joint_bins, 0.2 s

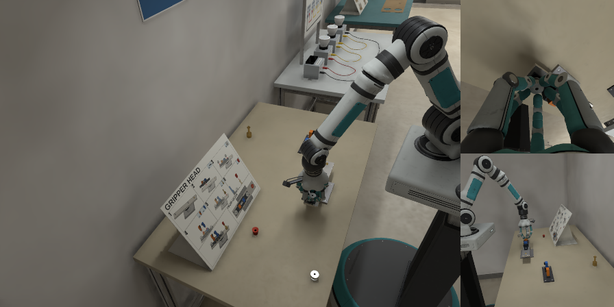R joints -44 27 120 -13 40 152, 388 273 98, 2 -18 -98, -12 -98 18, 25, tips 0 -19 146, 18 -7 146, 13 17 147, -12 18 147, -19 -7 147. Torso joints 758. Base. Camera 112 1067 1004, 49 -59 -64, -82 -57 -9

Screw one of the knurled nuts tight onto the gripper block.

128 128 127 128 129 49 47 128 125 128 130 127 128 130 130 128 127 130 128 125 127 128 128 128 128 128
